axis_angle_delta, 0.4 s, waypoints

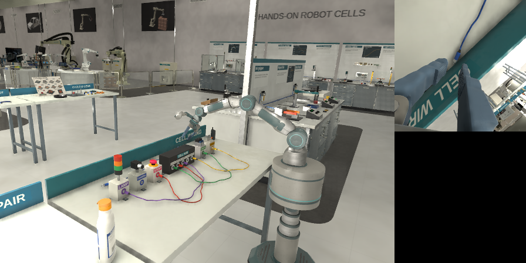R 876 1 106, 51 13 -85, 77 38 52, 28. Base. Camera -21 1874 736, 37 -89 -27, -92 -40 4

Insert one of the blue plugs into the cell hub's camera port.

position: 4.1 0.1 -5.3; rotation: 0.01 -0.06 -1.00 8.6
base: 0.0 0.0 0.0
